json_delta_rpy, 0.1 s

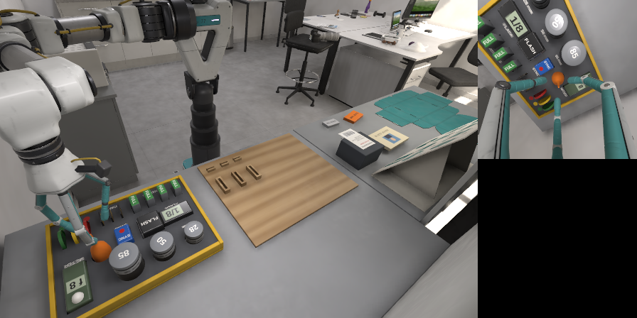R 577 -523 137, 2 0 -100, 52 -85 1, 52, tips 0 -32 199, 28 16 199, -28 16 199. Base. Camera 979 -419 598, -63 41 -65, 51 86 5

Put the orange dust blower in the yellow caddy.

{"arm": {"position": {"x": -0.5, "y": 12.4, "z": 13.4}, "rotation": {"roll": 0.1, "pitch": 0.2, "yaw": 0.0}, "grip": 0.39}}
